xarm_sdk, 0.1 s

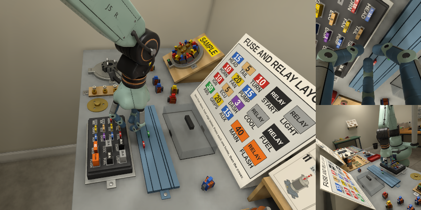R 398 235 73, -7 1 -100, 99 -9 -7, 17, tips 0 -17 146, 14 8 146, -14 8 146. Base. Camera 311 -172 520, 29 69 -66, 95 -31 9
arm.set_servo_cartesian([397.5, 235.1, 73.0, -175.8, -0.3, 84.7])
arm.set_gripper_position(100)
arm.move_thumb(0.0, -16.9, 146.4)
arm.move_index(14.2, 7.8, 146.2)
arm.move_middle(-14.1, 7.7, 146.1)
base.move(0.0, 0.0, 0.0)

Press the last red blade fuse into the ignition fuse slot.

arm.set_servo_cartesian([423.3, 201.8, 64.0, -175.9, -0.1, 84.7])
arm.set_gripper_position(111)
arm.move_thumb(0.0, -17.3, 146.4)
arm.move_index(15.2, 8.5, 146.4)
arm.move_middle(-15.1, 8.4, 146.4)
base.move(0.0, 0.1, 0.0)
